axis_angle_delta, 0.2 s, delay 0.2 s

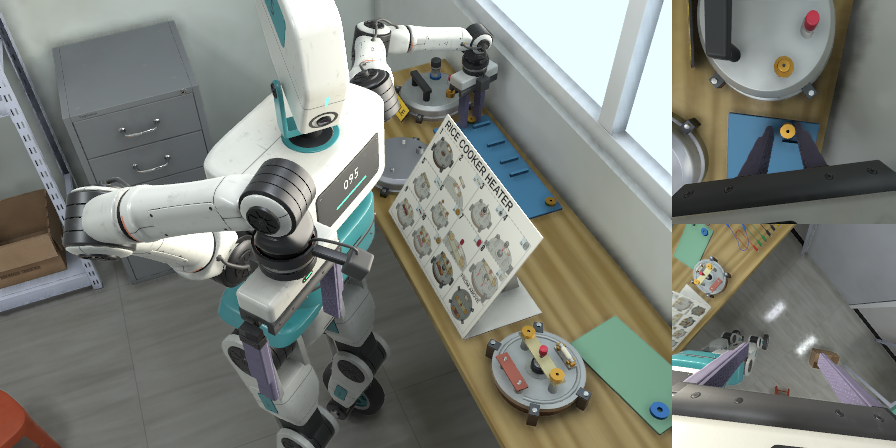R 326 -390 550, 0 0 -100, 0 -100 0, 128. L 59 737 23, 0 0 -100, 38 92 0, 39. Base. Camera 674 -769 1299, -41 56 -72, 84 54 -6

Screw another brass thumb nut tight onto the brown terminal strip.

left position: 0.0 -0.1 0.4; rotation: -0.49 0.42 0.76 0.1; gripper: 2.1
